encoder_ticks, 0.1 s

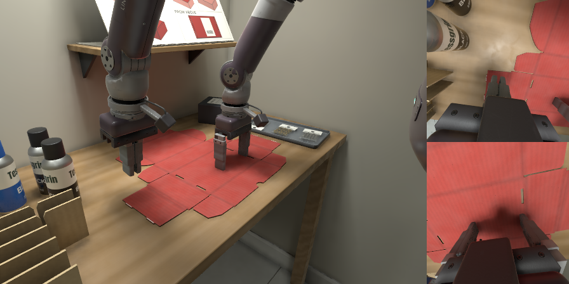R joints -16 66 17 69 0 28 14, 507 -60 15, 0 0 -100, 3 -100 0, 94. L joints 2 63 8 76 0 25 -2, 568 202 72, 13 0 -99, 0 -100 0, 6. Torso joints 751. Base. Camera 129 446 347, 60 -68 -41, -75 -67 2
1865,2803,2237,2837,2048,2363,2210,94,2066,2766,2144,2910,2052,2336,2024,6,751,0,0,2048

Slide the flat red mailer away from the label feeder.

1841,2785,2260,2869,2057,2331,2237,94,2066,2766,2143,2909,2053,2337,2024,8,750,0,0,2048
